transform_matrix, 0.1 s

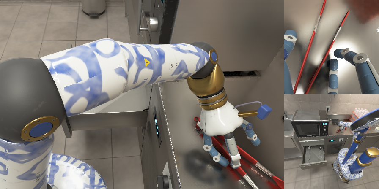R 525 40 475, 40 -55 -74, -86 -50 -9, 59, tips 0 -78 148, 7 10 146, -16 15 148. Camera 249 -152 965, 13 62 -77, 99 -12 8
matrix: 0.319 -0.861 0.395 0.525 -0.670 -0.500 -0.549 0.040 0.670 -0.090 -0.737 0.475; gripper: 0.059; thumb: 0.000 -0.078 0.148; index: 0.007 0.010 0.146; middle: -0.016 0.015 0.148

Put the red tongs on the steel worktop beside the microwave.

matrix: 0.317 -0.862 0.395 0.506 -0.670 -0.499 -0.550 0.037 0.671 -0.090 -0.736 0.509; gripper: 0.057; thumb: 0.000 -0.084 0.147; index: 0.009 0.007 0.147; middle: -0.010 0.007 0.147
